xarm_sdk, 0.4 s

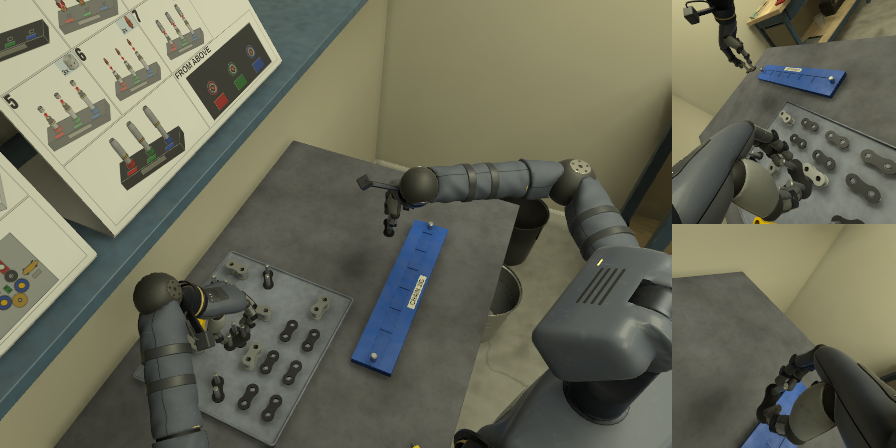R 607 -153 162, 5 10 -99, 76 -64 -2, 33, tips 15 23 124, 24 69 125, 6 71 125, -10 42 59, -22 41 54. L 551 282 160, 0 1 -100, -8 100 1, 33, tips 15 -23 124, 24 -70 125, 6 -72 125, -10 -41 59, -22 -41 54. Base. Camera 0 452 1056, 55 -40 -74, -59 -81 1
right.set_servo_cartesian([606.5, -152.9, 161.7, -178.6, -6.4, 49.8])
right.set_gripper_position(289)
right.move_thumb(15.3, 22.5, 124.3)
right.move_index(23.8, 69.3, 125.5)
right.move_middle(5.8, 71.0, 125.3)
right.move_ring(-10.4, 41.5, 59.0)
right.move_little(-22.0, 40.7, 53.5)
left.set_servo_cartesian([551.3, 282.3, 160.2, 179.4, 0.3, -175.2])
left.set_gripper_position(293)
left.move_thumb(15.0, -22.8, 124.1)
left.move_index(24.1, -70.2, 125.4)
left.move_middle(5.8, -71.6, 125.3)
left.move_ring(-9.7, -41.0, 59.2)
left.move_little(-21.5, -40.8, 53.5)
base.move(0.0, 0.0, 0.0)

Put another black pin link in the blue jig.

right.set_servo_cartesian([587.7, -251.5, 119.8, -177.4, -9.3, 32.4])
right.set_gripper_position(158)
right.move_thumb(16.0, 27.8, 123.5)
right.move_index(23.7, 67.2, 124.4)
right.move_middle(5.9, 67.8, 124.4)
right.move_ring(-10.5, 41.5, 59.5)
right.move_little(-21.4, 40.3, 53.9)
left.set_servo_cartesian([510.5, 175.0, 163.7, 180.0, 0.2, -168.3])
left.set_gripper_position(159)
left.move_thumb(15.2, -27.9, 123.3)
left.move_index(22.9, -68.0, 125.2)
left.move_middle(6.0, -68.9, 125.0)
left.move_ring(-9.8, -40.8, 59.3)
left.move_little(-21.3, -40.8, 53.4)
